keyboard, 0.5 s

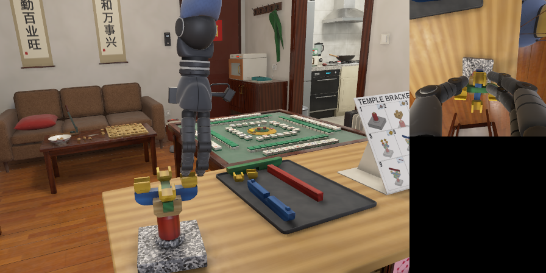R -38 224 603, -9 99 -5, 19 -3 -98, 39, tips 0 -32 177, 15 30 178, -15 30 178. Base. Camera 430, -1 27 96, 100 4 0

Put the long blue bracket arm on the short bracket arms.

> d43 r11 w43 i2 e14 j7 x16 thumb 0 7 -2 index 0 -6 -1 middle 0 -5 -1
